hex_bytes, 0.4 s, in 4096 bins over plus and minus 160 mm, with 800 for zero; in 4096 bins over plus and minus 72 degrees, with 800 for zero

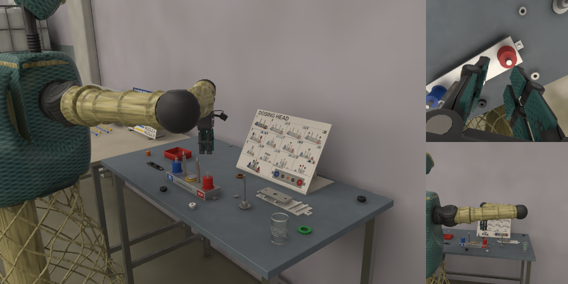R -44 470 1423, -2 100 0, -17 0 -99, 32. Base. Camera 668, -1 30 95, 100 4 0

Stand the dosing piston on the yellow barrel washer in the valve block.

BF7AB48087FE80472FB66800800800
